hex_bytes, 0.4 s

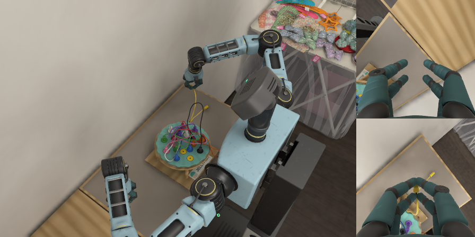R 69 1125 1084, -6 97 25, 97 -1 24, 0, tips 19 -3 132, 19 7 133, -19 10 133, -19 -6 133. L -201 1130 508, 0 100 0, -98 0 -19, 30, tips 18 23 131, 19 -23 131, -19 -23 131, -19 23 131. Base. Camera 1360, 0 79 61, 100 0 0

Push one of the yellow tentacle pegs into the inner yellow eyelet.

82376F7008CA778480FFF800800800800800800800800800800800800800800800800800800BC0800800800800800800800800800800800800800800800
